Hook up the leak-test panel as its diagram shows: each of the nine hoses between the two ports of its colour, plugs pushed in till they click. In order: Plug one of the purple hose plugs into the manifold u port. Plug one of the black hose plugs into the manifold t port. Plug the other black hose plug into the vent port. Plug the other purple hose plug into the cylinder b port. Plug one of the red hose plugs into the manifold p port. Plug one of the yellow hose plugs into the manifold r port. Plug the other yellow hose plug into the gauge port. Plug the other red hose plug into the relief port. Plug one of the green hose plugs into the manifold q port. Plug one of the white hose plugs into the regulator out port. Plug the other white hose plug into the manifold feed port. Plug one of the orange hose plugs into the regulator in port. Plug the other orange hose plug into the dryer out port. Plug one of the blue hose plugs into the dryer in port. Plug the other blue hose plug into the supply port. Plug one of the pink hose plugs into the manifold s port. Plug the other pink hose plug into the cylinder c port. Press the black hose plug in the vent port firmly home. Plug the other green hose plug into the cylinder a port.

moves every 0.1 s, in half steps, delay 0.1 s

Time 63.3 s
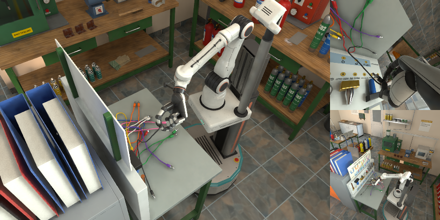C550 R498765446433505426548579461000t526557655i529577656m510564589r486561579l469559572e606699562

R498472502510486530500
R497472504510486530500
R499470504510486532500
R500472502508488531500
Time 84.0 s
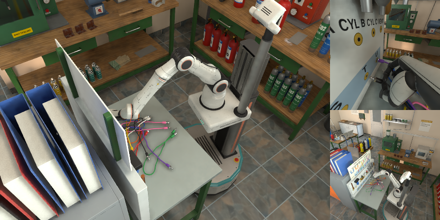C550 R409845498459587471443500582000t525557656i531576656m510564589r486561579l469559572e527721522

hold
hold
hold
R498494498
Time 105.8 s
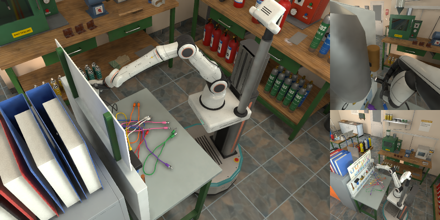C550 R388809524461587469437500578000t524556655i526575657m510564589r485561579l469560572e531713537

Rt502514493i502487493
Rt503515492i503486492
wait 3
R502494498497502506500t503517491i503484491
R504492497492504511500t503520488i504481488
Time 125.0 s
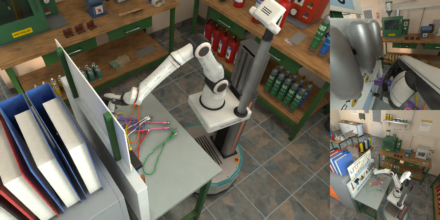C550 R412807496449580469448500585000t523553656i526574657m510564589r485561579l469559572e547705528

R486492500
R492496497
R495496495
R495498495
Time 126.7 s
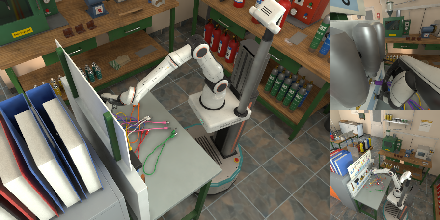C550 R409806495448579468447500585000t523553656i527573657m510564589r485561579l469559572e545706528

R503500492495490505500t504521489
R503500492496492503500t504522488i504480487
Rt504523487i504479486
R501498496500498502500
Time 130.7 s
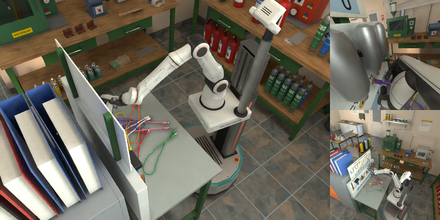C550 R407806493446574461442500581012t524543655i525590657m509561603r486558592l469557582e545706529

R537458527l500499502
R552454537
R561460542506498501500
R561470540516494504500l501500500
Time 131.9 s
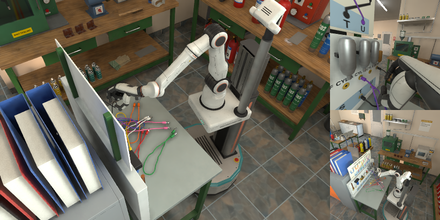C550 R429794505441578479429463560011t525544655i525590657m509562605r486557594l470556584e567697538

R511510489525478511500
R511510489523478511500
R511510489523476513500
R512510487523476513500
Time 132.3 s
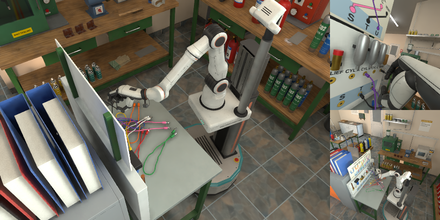C550 R431796503438577485425446539011t525544655i525590657m509562605r486557594l470556584e566697537

R512510487521476513500
R512510487519474513500
R512512487517472512500
R514514488517470510500
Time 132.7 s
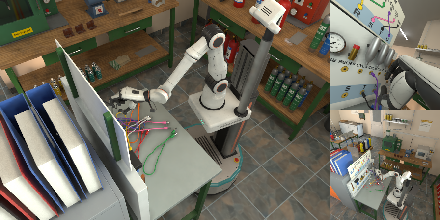C550 R434799500433573486426434514011t525544655i525590657m509562605r486557594l470556584e564698537

R516512488515470510500
R518512488513468512500
R518512488511468511500
R520514488511468509500
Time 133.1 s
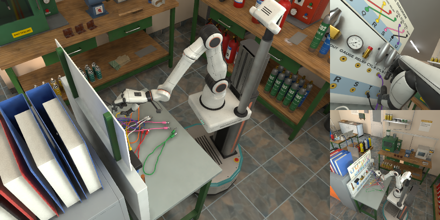C550 R437801496431569479432428489011t525544655i525590657m509562605r486557594l470556584e561698538

R520512488509466507500
R522512489507464505500
R522514489505464505500
R521512491505466505500
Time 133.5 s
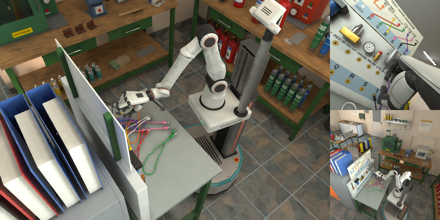C550 R441804492433567467442426466011t525544655i525590657m509562605r486557594l470556584e556700541

R521512491505466505500
R521512493504464503500
R519512492504464503500
R519510492506464503500
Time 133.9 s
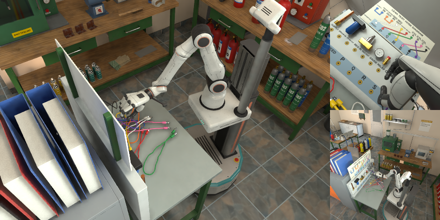C550 R447807489441566454456426450011t525544655i525590657m509562605r486557594l470556584e550702544

R519510492506464503500
R519510494506464503500
R517510496506466501500
R515510496508466501500
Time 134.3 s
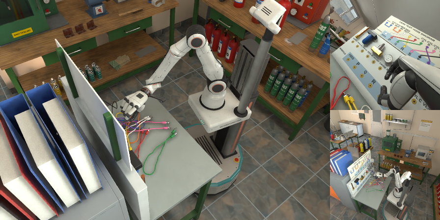C550 R452810486454567442474427436011t525544655i525590657m509562605r486557594l470556584e544705547

R515510496510466503500
R515508496510466503500
R513508494510466503500
R513508494512466504500
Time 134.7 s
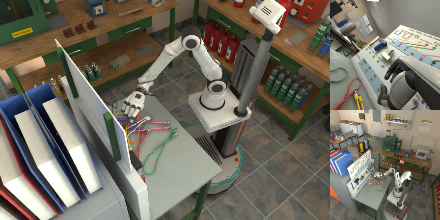C550 R456813485468571437494432427011t525544655i525590657m509562605r486557594l470556584e538708548

R513508496513466506500
R513508496513466506500
R513510494514468504500
R513508494516470504500
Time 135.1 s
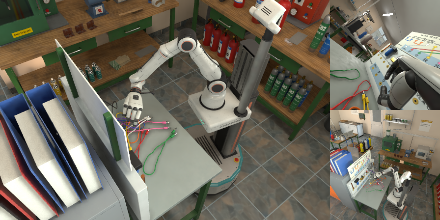C550 R460816483482576437516439422011t525544655i525590657m509562605r486557594l470556584e533711548

R513506496515470506500
R513506496515468506500
R511508495517470506500
R511508495517470506500
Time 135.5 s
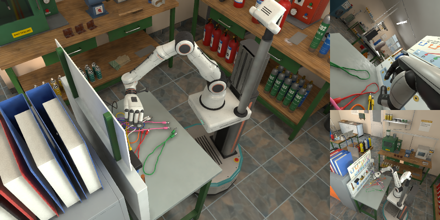C550 R463818482493582444538450422011t525544655i525590657m509562605r486557594l470556584e529714545

R511506495517470506500
R511508495519470507500
R511508495519470507500
R509506493519472507500
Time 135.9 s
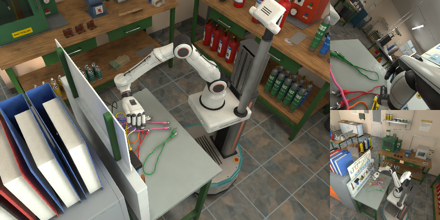C550 R465821482501589455558463427011t525544655i525590657m509562605r486557594l470556584e527716541

R511506495521472507500
R511508495521472507500
R511508493522472505500
R509508493522472505500
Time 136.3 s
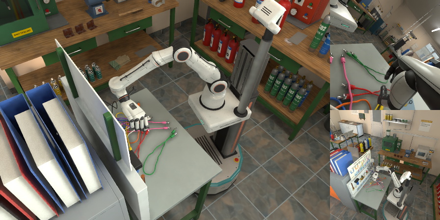C550 R467823481504595469574477437011t525544655i525590657m509562605r486557594l470556584e525718535

R511510493521472507500
R511510495521474507500
R511510495524474505500
R511514493524474505500
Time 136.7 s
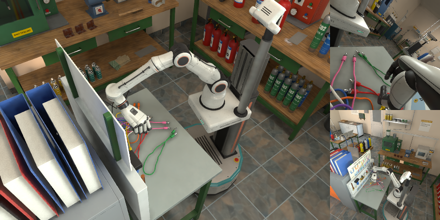C550 R469826481505599486587489452011t525544655i525590657m509562605r486557594l470556584e524721528

R513522494524474505500
R515528496524476503500
R514540502518480500500
R511552508510490499500
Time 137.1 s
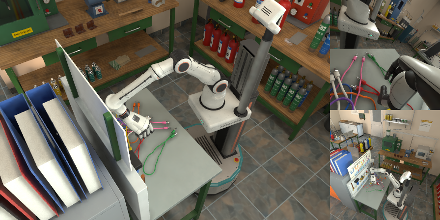C550 R472831481503600505595499469011t525544655i525590657m509562605r486557594l470556584e523725520

R508558513
R506550513
R505532511
R503514506
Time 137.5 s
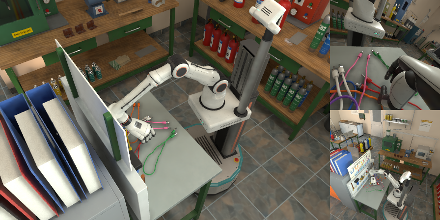C550 R473843483503599510596500474011t525544655i525590657m509562605r486557594l470556584e520729517

hold
hold
hold
hold
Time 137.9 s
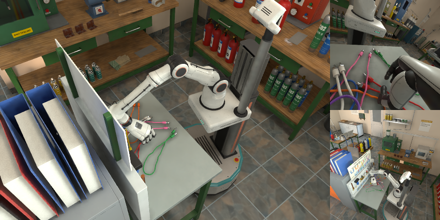C550 R474845483503599510596500474011t525544655i525590657m509562605r486557594l470556584e520730517

R502506514t500505500i500495500
R504514529500502500500t500505498i500495498m500500499r500501499l500500499
R506520531t500501500i500498500m499500501r500501500l500500501
R505520525t500501499i500497499m499500500l501500500
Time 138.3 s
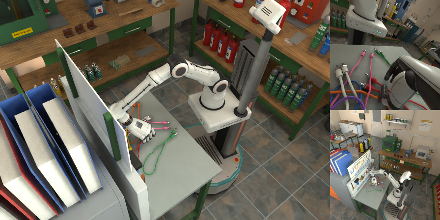C550 R474848487503599510596500473005t525548654i525586656m509562604r486557593l470556584e520729519

R504520515t501508497i502490496m500500497r500500497l501500498
R503518506t500499500i500499500m500500501r500499500l501500500
R503516504t500506498i501494498m500501499r500500498l500500499
R501514504t499497503i499505503m500501503r500500502l500500502
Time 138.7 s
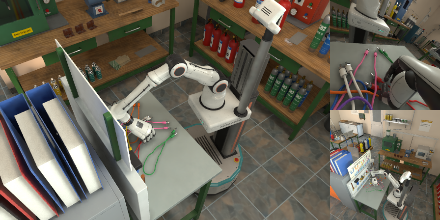C550 R475852490503599510596500473000t525550653i526582655m509561604r486557592l470556584e519730520

R501508504l500500501
Rt500496503m500500502
Rt500495503
hold
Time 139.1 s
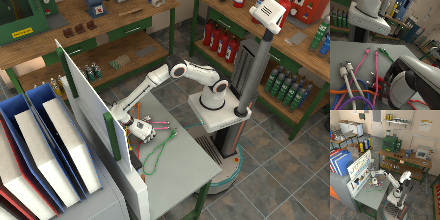C550 R475854490502599510596500473001t524551653i526585657m509562606r486557594l470556585e518731520

Rt500495503
Rt500503502i500495500
Rt500504501
R502504502i501495500
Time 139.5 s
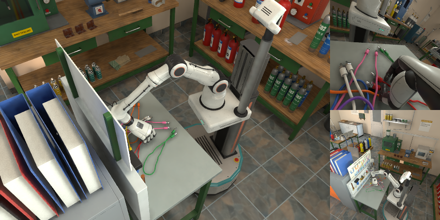C550 R475853490502599510596501473000t524552655i525583657m509562606r486557594l470556585e518730520

Rt500503500i501494500
Rt500503500
Rt500498500i501494499
Ri501494499
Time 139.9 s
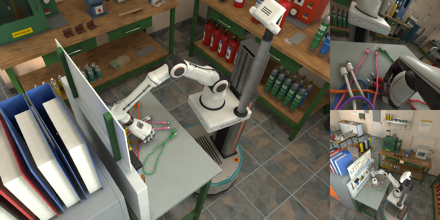C550 R474853490502599510596501473000t525554654i526578658m509562605r486557594l470556585e518731520

hold
Ri500499499
Rt500505499i500495497m500500498r500500499l500500499
Rt501511496i502490494m500500495r500500496l500500496
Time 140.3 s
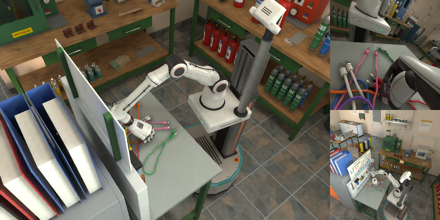C550 R475854490502599510596501473000t525552654i527575657m509562606r486557594l470556585e518731519

Rt502515494i503485491l501501496
Rm500500495r500500496l501501496
Rt501514494m500500496r500500496l501501496
Rm500500496r500500496
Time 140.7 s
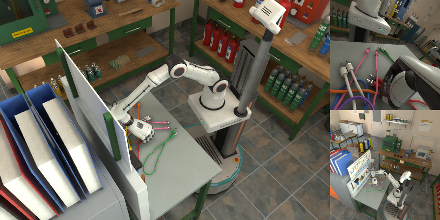C550 R475854490502599510596501473000t525554653i527573656m509562599r486557589l470557580e518731520

Ri503487492m500500496r500501496l500501497
Rm500500496r500501496l500501497
Rm500500496r500501496l500501497
Rm500500496r499501496l500501497
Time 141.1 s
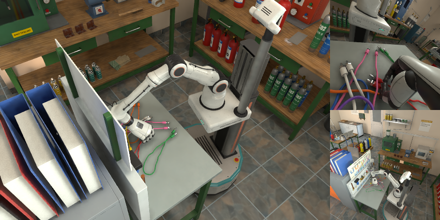C550 R474854490502599510596501473000t525554653i527573656m509562594r486558584l470558576e518731520

Rm500501496r499501497l500501497
Rr499502498l500501498
R501500496m500502498
R494498483r500502499
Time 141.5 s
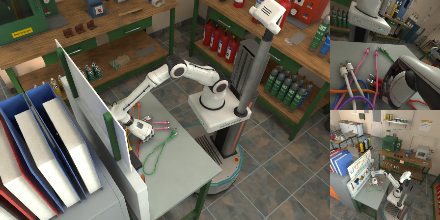C550 R474854490502599510596501473000t525555653i527573656m509563590r486559580l469559572e518731520

R491492473t501514494r500502499
R491482475
R496474483
R499468492i503486491
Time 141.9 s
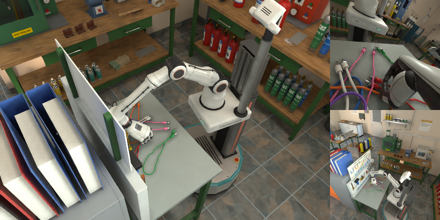C550 R473851485503599510596500473000t525555654i527573657m509564589r486561579l469559572e518732518

R500470500
R500484502
Rt501514493
hold
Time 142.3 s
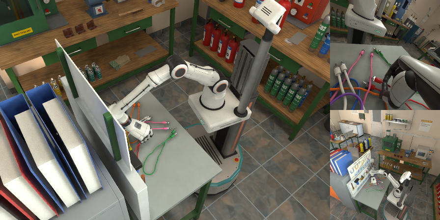C550 R472847484503599510596500473000t525555654i527573657m509564589r486561579l469559572e519730518

hold
hold
hold
hold
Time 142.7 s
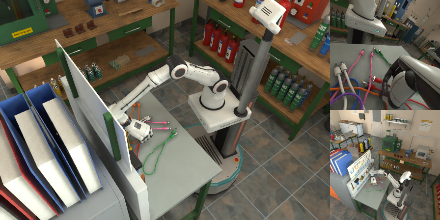C550 R472847484503599510596500473000t525555654i527573657m509564589r486561579l469559572e519731518

hold
hold
hold
R519486490498500500500
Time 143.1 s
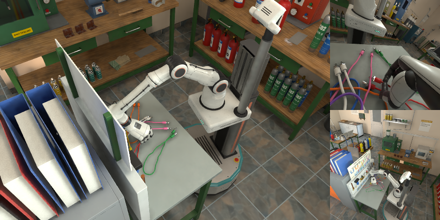C550 R472847484503599510596500473000t525555654i527573657m509564589r486561579l469559572e519731518

R539472481496502499500
R548460472488508498500
R546454470482518498500
R533452476480526499500
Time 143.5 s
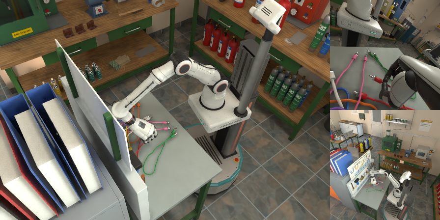C550 R480841479503600504595498469000t525555654i527573657m509564589r486561579l469559572e524725518

R520454482478528499500
R510458487478530499500
R503462490478530499500
R501466492480530499500
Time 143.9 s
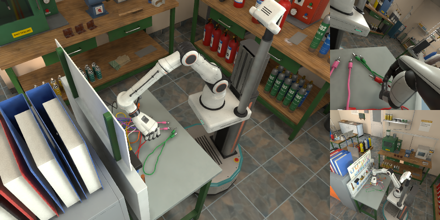C550 R484831474502599488586493450000t525555654i527573657m509564589r486561579l469559572e532715525

R501468490480532499500
R501468490482532502500
R501468490484530502500
R501466490484530502500
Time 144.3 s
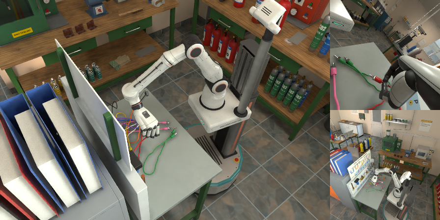C550 R483824471496597475572485432000t525555654i527573657m509564589r486561579l469559572e539709531

R500466488482530502500
R500464488482532502500
R500464488484532502500
R502464486486532502500
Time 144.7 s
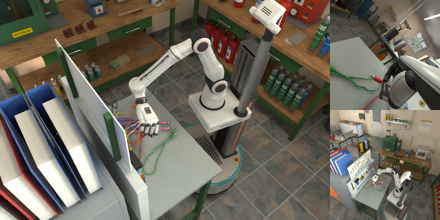C550 R483816467488593465553476419000t525555654i527573657m509564589r486561579l469559572e548703536

R502462486485532504500
R502460484483530504500
R500458484483532504500
R500456482485532504500
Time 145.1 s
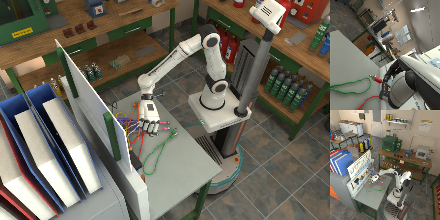C550 R482808463477588459533467411000t525555654i527573657m509564589r486561579l469559572e559699539

R502456482485530504500
R503452480485532506500
R503448480483532504500
R505448480484532502500
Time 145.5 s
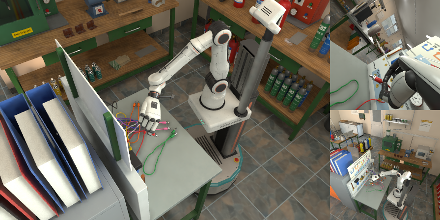C550 R481798458464583457511458410000t525555654i527573657m509564589r486561579l469559572e573696542

R505446478484532502500
R507440477484532502500
R509438479482530500500
R511436479480528495500
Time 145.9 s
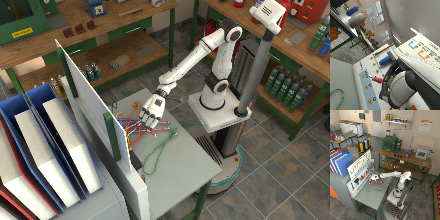C550 R481785453454578458489448415000t525555654i527573657m509564589r486561579l469559572e587695547

R511436479481528493500
R515434478481526489500
R519434478480526485500
R519436480480522483500
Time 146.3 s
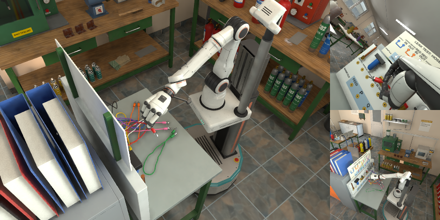C550 R484772448451576457467438428000t525555654i527573657m509564589r486561579l469559572e597696555

R523436481480518481500
R529426480482516480500
R533424478487512478500
R526442485492506485500
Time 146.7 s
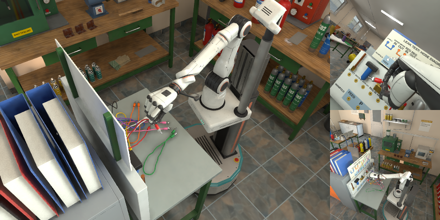C550 R490757443457577453448436443000t525555654i527573656m509564589r486561579l469559572e603698563

R515466494495502493500
R511480495497500496500
R511482493499500496500
R509480495499500496500
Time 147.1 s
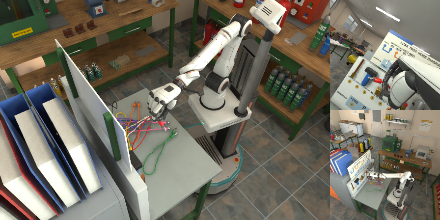C550 R494750441461578451442438446000t525555654i527573656m509564589r486561579l469559572e604700567

R509478495499500496500
R511480495499500496500
R511480495499500494500
R511480495499500494500
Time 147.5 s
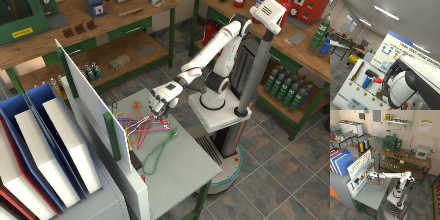C550 R496745440463579451440440448000t525555654i527573656m509564589r486561579l469559572e604700568

R511480495499498494500
R511480495499498496500
R519468492495500489500
R530448486493502479500
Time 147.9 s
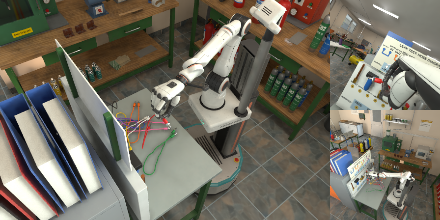C550 R499741438467580450437442448000t525555654i527573656m509564589r486561579l469559572e604700569

R534442484489504472500
R528450487488504470500
R524458489488502468500
R522462489488500468500
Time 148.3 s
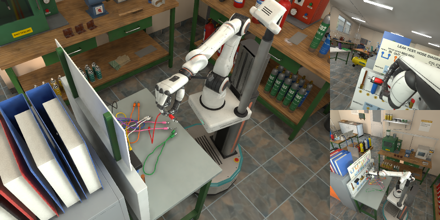C550 R506730434483581444424453455000t525555654i527573656m509564589r486561579l469559572e604700570

R520464488486500468500
R517464490486498470500
R517464490488498470500
R517464490488496470500
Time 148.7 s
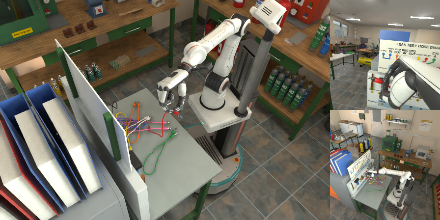C550 R512722431502577436415468458000t525555654i527573656m509564589r486561579l469559572e603700568

R517466490486494470500
R515466490486494470500
R516464488486494472500
R516464488486492472500
